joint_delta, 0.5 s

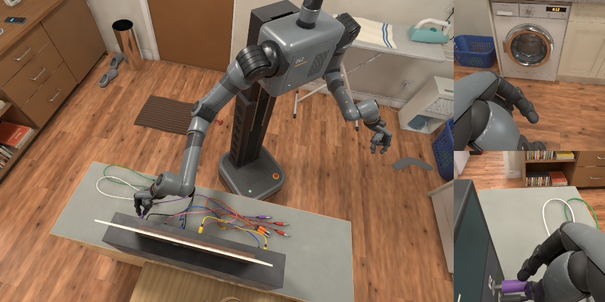R joints -20 30 36 86 0 -80 136, 192 -773 115, 37 -40 -84, -90 -37 -21, 0, tips 10 45 121, 24 56 126, 6 44 68, -13 41 61. L joints -13 25 -26 126 -19 -80 115, 479 244 167, 48 -31 -82, -35 -93 14, 12, tips 17 -27 123, 25 -66 125, 6 -44 75, -13 -40 67. Torso joints 797. Base. Camera 595 -683 1076, -43 31 -85, 52 85 5

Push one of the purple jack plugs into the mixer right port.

R489489505519501505497500t500498500i500501500m500500500r500500499 L502499499499499499500500t500501500i500500500m500500499r500500500 B500500502
